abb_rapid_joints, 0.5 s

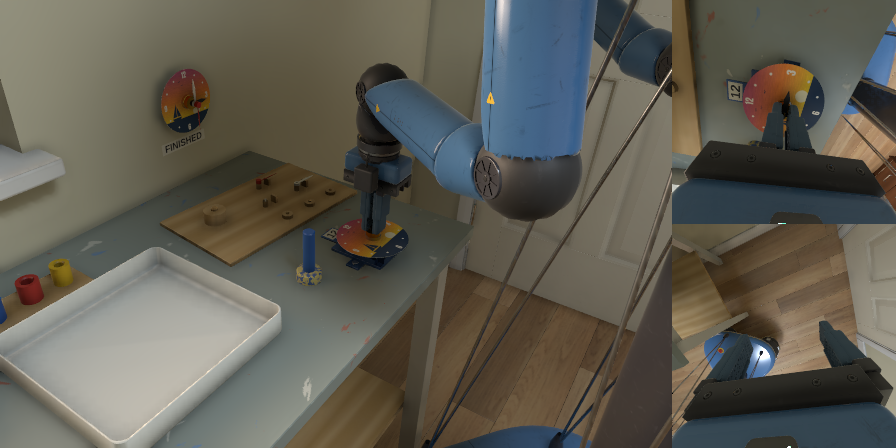R joints 5 13 94 4 -98 151, 545 -240 148, 16 5 -99, 43 -90 3, 94. L joints 2 -20 112 0 -93 125, 310 223 56, 0 1 -100, -80 -59 0, 10. Torso joints 751. Base. Camera -411 560 544, 80 -30 -53, -34 -94 2
T_ROB_R: MoveAbsJ [4.6,12.8,94.4,3.5,-98.0,150.8], vmax, fine, tool0;
T_ROB_R: g_MoveTo 94.0;
T_ROB_L: MoveAbsJ [1.7,-19.8,112.4,-0.3,-92.7,124.8], vmax, fine, tool0;
T_ROB_L: g_MoveTo 9.7;
Set_torso [750.5];
Set_base [0.0,0.0,0.0];

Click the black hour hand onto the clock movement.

T_ROB_R: MoveAbsJ [4.5,13.1,94.0,3.5,-98.1,150.9], vmax, fine, tool0;
T_ROB_L: MoveAbsJ [1.9,-19.5,110.2,-0.2,-90.9,124.6], vmax, fine, tool0;
T_ROB_L: g_MoveTo 0.0;
Set_torso [749.4];
Set_base [-0.1,0.1,0.0];
